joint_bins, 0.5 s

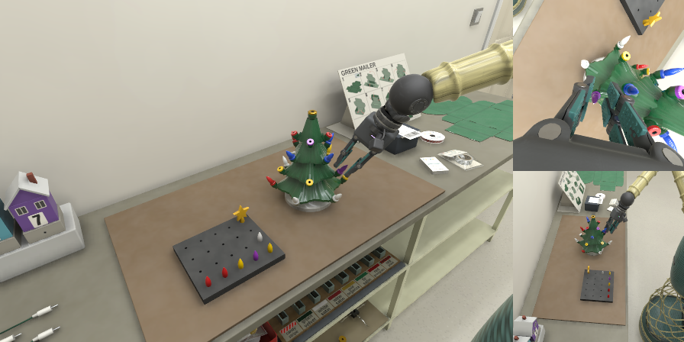R joints 149 47 42 129 -77 -44 -46, 637 -142 1027, 40 29 -87, 80 36 48, 25. Torso joints 523. Base. Camera 126 377 1466, 76 -37 -54, -47 -88 -5

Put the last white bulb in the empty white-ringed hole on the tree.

129 89 147 121 169 111 168 56 127 128 128 128
